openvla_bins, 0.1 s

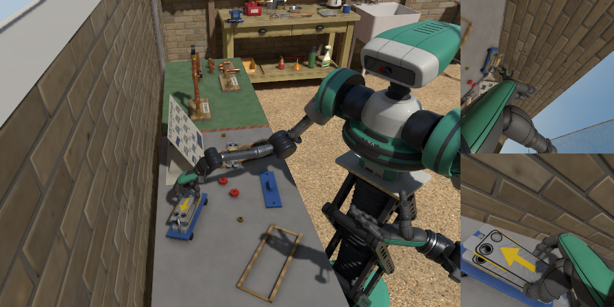R -167 172 1360, 0 82 57, -97 -14 19, 51, tips 15 13 124, 24 79 125, 7 79 126, -10 43 56, -22 42 51. L 349 119 818, -47 -88 -7, 83 -41 -39, 96, tips 15 12 123, 21 -106 124, 4 -106 125, -13 -107 122, -28 -104 102. Base. Camera 1028, -2 -81 -58

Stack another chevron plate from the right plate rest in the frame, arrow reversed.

128 131 130 129 128 128 96 128 128 128 128 128 128 128 128 128 128 128 128 128 128 128 128 128 128 128 128 128 255 128 128 128 128 128 128 128 128 128 128 128 128 128 128 128 128 128 128
